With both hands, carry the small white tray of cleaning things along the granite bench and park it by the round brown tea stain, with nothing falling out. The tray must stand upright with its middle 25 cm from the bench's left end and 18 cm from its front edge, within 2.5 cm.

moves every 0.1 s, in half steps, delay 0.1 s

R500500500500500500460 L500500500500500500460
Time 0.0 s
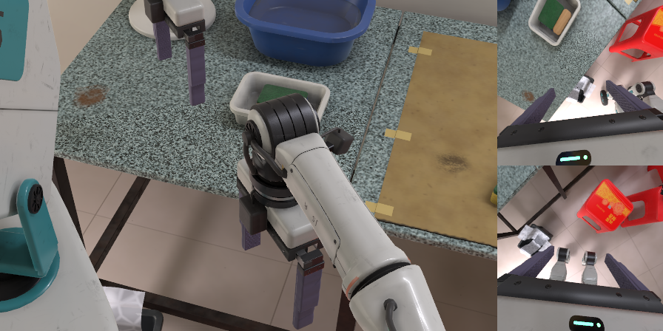C545 R507696392500600500545500411128e533639322 L470696498500600500545500411128e399625476

R503500510506502501460 L504504505502498499460
R505502526514502505460 L508510514504494495460
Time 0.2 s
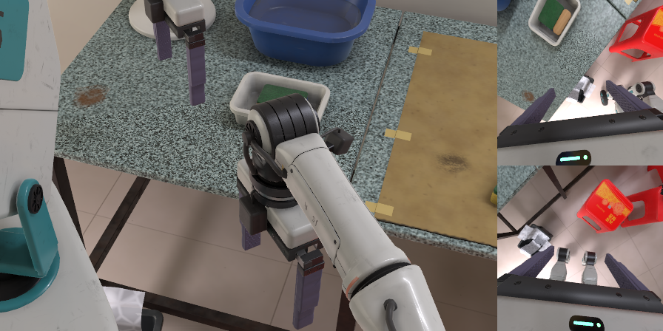C545 R507696392500600501545501411128e533639322 L470696499500600500545500411128e399625476

R510502546523504507500 L514518525507488492460
R512502562532506509500 L521524534508484491460
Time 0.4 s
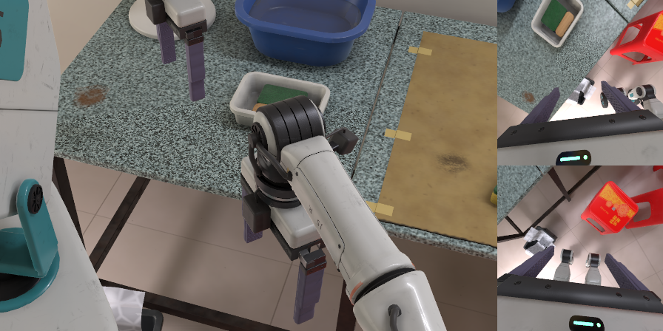C545 R508696398497599510543510410109e534641321 L472698501503600503550501413088e399626476

R515500569534508509460 L524526537509482488460
R516500571536508510460 L525526539510480487460
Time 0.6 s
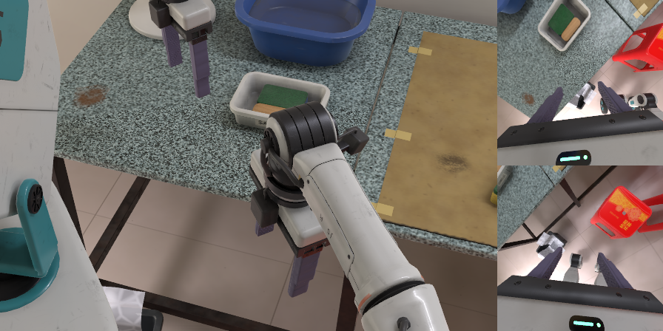C545 R510696403495598520541520411078e535642320 L474700504505600505554502416088e399626476

R515500572537508509463 L525526539510480487460
R516500571537508509500 L525526539510482487479
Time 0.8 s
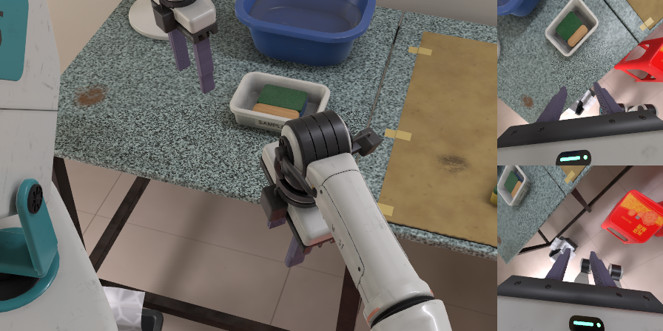C545 R512696413492593536536537414032e537648318 L477704510511599511562502422048e400628477

R515498569537506509500 L525526539510482487500
R513498570537506509500 L524526537509482488500
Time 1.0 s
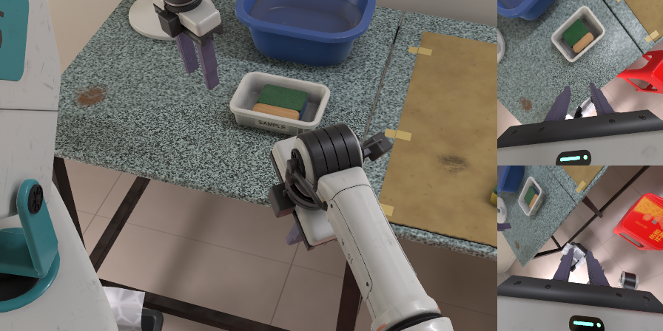C545 R513696419490588546533546418032e538650317 L479706513513598514566502425048e400628478

R515496569536508510500 L522526539510482490500
R517496568536508510500 L523526540512482489500
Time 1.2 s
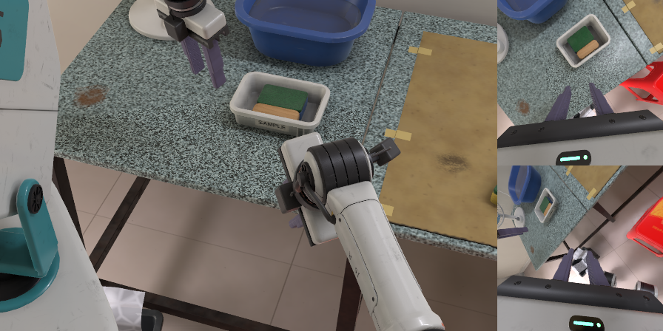C545 R515696428488579560528561426032e539657316 L482710518517597519572501431046e403630478

R517496568537508509500 L523524540510482487500
R517496568537508509500 L522524539510482487500
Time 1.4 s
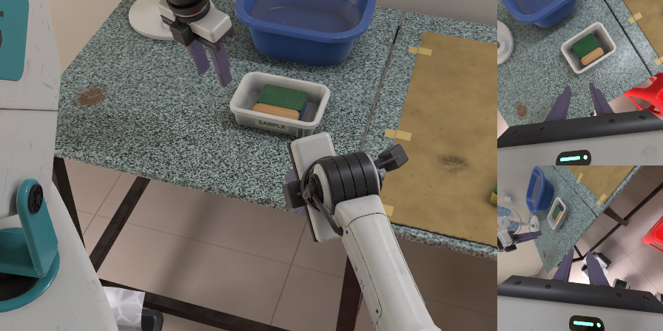C545 R517695434487572568525569432032e539660316 L484712522519595523576501435046e403630479

R517494568537508509500 L522524539510482487500
R517494568537508509500 L524526537510482487500
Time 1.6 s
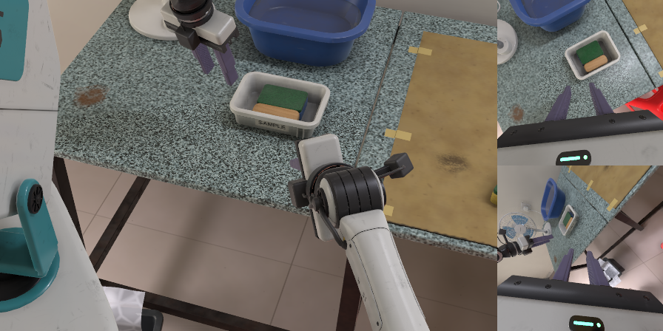C545 R519695443487559580519581444032e539668316 L487715527522593529581499442046e406631479

R515494566537508509500e493548513 L522526539510482487500
R517494565536508510500 L522524539510482487500
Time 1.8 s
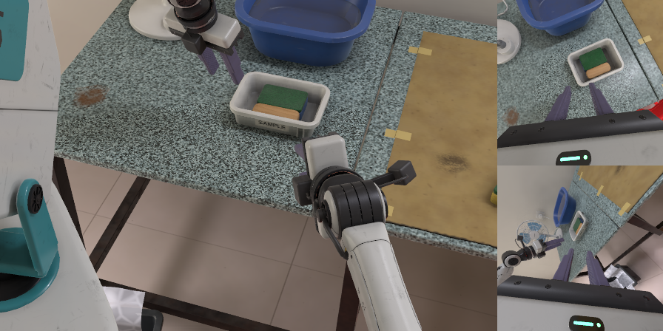C545 R521694449487550586516586452032e538671317 L489717530524591533584498446046e408631479

R517494565536508510500 L522524539509480488500
R520494565538508511500 L522524539509480488500
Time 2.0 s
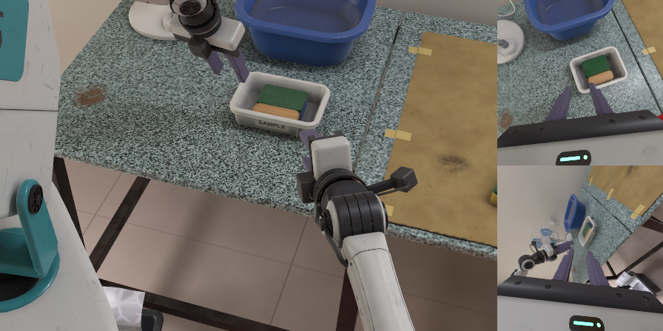C545 R522693456488537592511593464032e537676319 L492720534525589538588496452046e410632480

R517492565538508511500 L522524541512482489500
R516492563537506509500e469552541 L520524540512482489500
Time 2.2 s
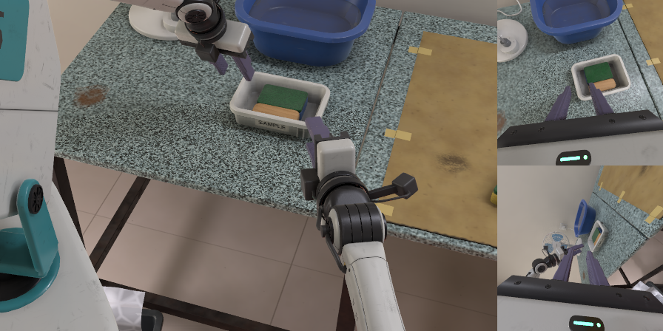C545 R525692465490520597505598481032e534686324 L495724540526586545592493461046e417633480

R515494556532506509500e463556544 L518522534509484488500
R516496543525508506500 L515516526508488491500
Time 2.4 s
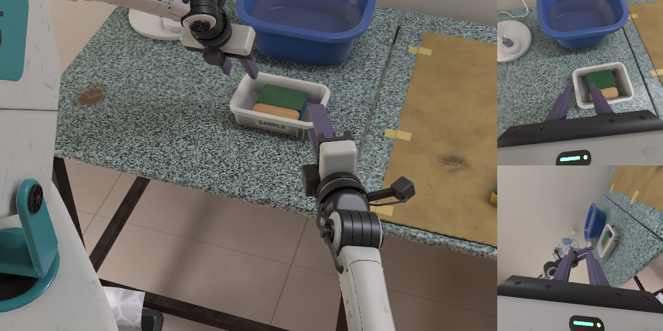C545 R527692471491507599502600493032e530692329 L497726544526583549594490466046e421635480

R511498527515506503500 L509510516505492496500
R507498510507502502500
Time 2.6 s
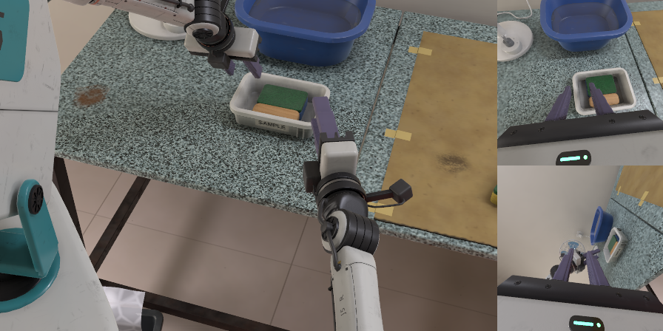C545 R527691474493502600500600498032e527695331 L498727545526582551594489469046e422635480

R501500502503500500500
hold
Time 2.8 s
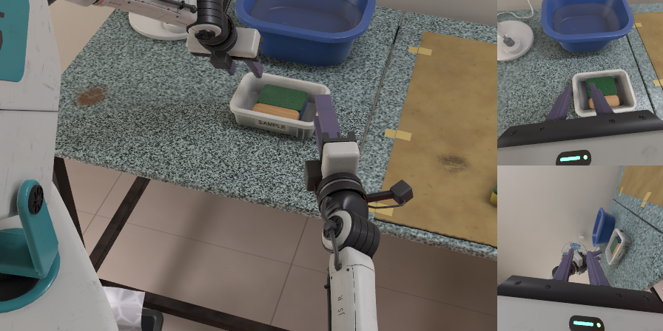C545 R528691475493500600500600500032e524699333 L498727546526582552595489470046e423635480

hold
hold
R500502500
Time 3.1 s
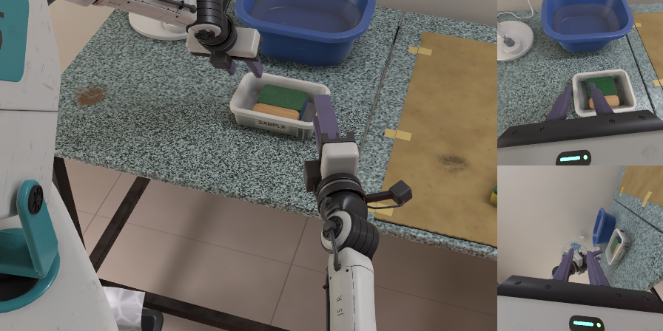C545 R528691475493500600500600500032e524700333 L498727546526582552595489469046e423635480

R500504500 L500498500
R500510500e504504499 Le498502497
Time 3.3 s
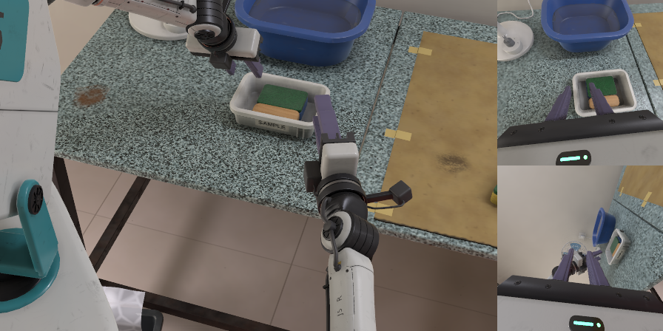C545 R528692475493500600500600500032e524700333 L498727546526582552595489469046e423635480

R500514500e504508499
R502518499e502516499 Le493510498
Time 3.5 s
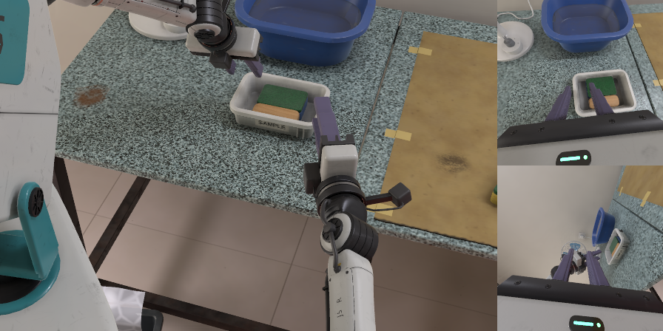C545 R528693475493500600500600500032e524700333 L498727546526582552595489469046e423635479

R500520500e500522500 Le490514497
R500526500e500526500 Le489518498
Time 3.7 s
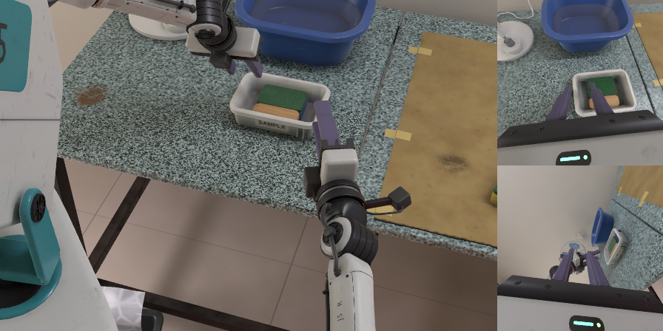C545 R528695475493500600500600500032e524702333 L498727546526582552595489469046e423637479

R500528500e500528500 Le488518497
R500532500e500532500 Le489520496
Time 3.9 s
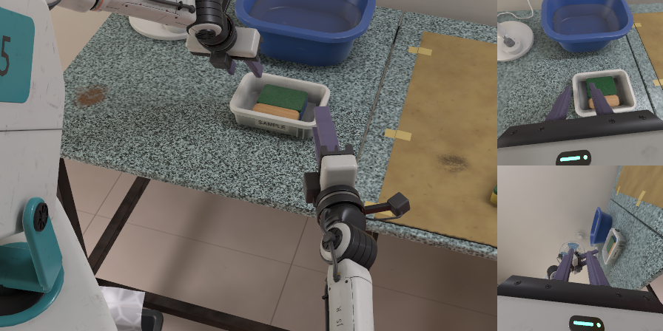C545 R528698475493500600500600500032e524705333 L498727546526582552595489469046e421639479

R500536500e500536500 Le489524496
R500538500e500538500 L500498503e489524496
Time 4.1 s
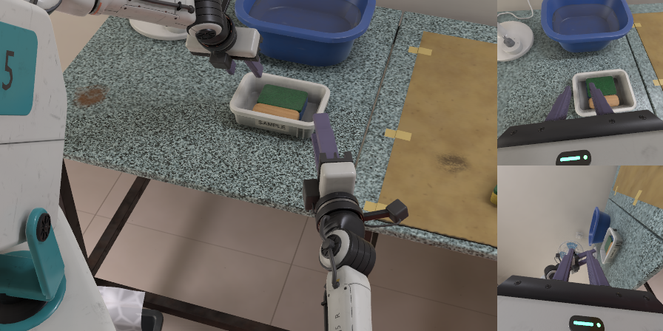C545 R528702475493500600500600500032e524708333 L498727546526582552595489469046e420641479

R500540500e498540501 Le489524496
R500542500e496542501 Le491524494
